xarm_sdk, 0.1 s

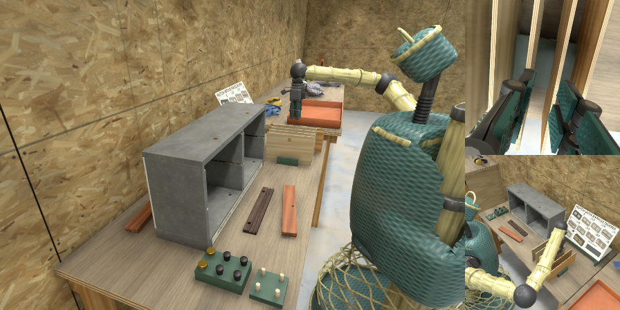R 687 20 224, -2 0 -100, 61 -79 -1, 26. Base. Camera -471 892 632, 84 -36 -42, -40 -92 -1
arm.set_servo_cartesian([686.8, 19.8, 223.8, -179.2, 1.1, 37.6])
arm.set_gripper_position(199)
base.move(0.0, 0.0, 0.0)

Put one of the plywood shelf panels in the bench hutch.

arm.set_servo_cartesian([714.5, -11.5, 194.5, -179.7, 0.2, 42.1])
